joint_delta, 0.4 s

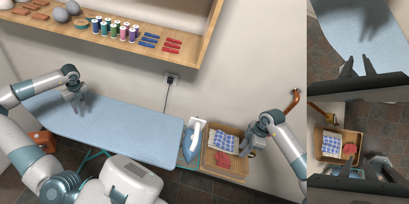R joints 124 68 -103 106 -73 104 -51, 507 -449 1061, 0 0 -100, -100 1 0, 39. L joints 127 70 -113 111 -74 96 -81, 501 442 1009, 0 0 -100, 87 -50 0, 36. Torso joints 613. Base. Camera -81 -56 1844, 69 10 -72, 27 -96 11

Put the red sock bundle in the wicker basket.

done
